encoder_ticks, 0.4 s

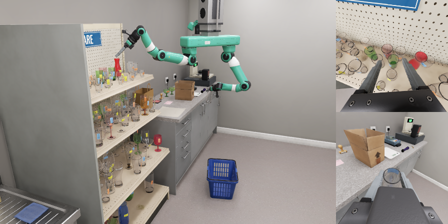R joints -35 -41 132 -60 -50 70, 271 -206 400, 91 -17 -38, -18 -98 0, 46. L joints 101 95 53 -151 107 -18, 0 797 845, 36 63 -69, 89 -46 4, 60. Torso joints 562. Base. Camera -1941 1326 1062, 86 -41 -32, -44 -90 -1
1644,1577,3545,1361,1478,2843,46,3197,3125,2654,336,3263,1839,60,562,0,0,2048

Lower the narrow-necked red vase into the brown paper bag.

1645,1577,3546,1360,1479,2843,36,3198,3124,2654,337,3263,1840,60,562,4,-4,2045
